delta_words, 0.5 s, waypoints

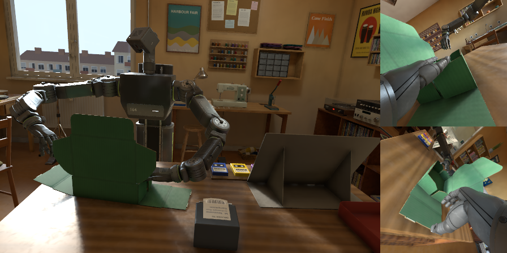R -523 379 940, 11 98 -18, 94 -16 -31, 54, tips 13 6 105, 17 72 106, 3 72 105, -11 73 102, -23 75 92. L -136 464 890, -56 80 20, 83 54 15, 39, tips 57 -74 72, 29 -122 80, 5 -131 84, -20 -124 78, -43 -106 66. Base. Camera 494, 1 25 97, 100 -6 0

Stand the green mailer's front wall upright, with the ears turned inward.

R left 84 down 50 away 2 tipaway 1 cw 4 tipright 3 open 1t500500500i500500500m500499500r500500500l500500500 L down 8 away 1 tipaway 1 open 3t501503503i500499499m500499498r500500500l498501498 B500500500
